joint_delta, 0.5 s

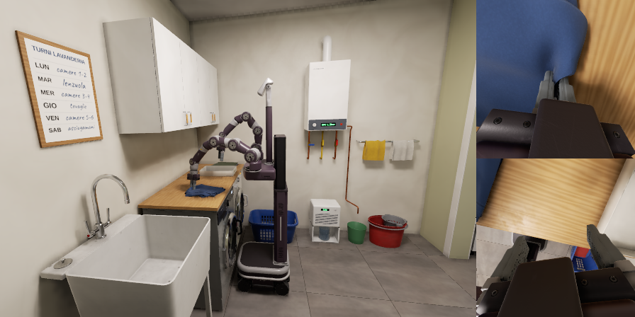R joints -1 -7 32 107 3 40 -25, 396 -177 1100, 13 4 -99, 41 -91 2, 94. L joints -12 59 11 66 -16 43 106, 573 119 905, 6 17 -98, 99 -14 4, 11. Torso joints 771. Base. Camera -83 1735 1484, 16 -97 -19, -99 -15 -3

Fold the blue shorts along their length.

R480547533455616425262498 L502501499499503500493536 B500500500
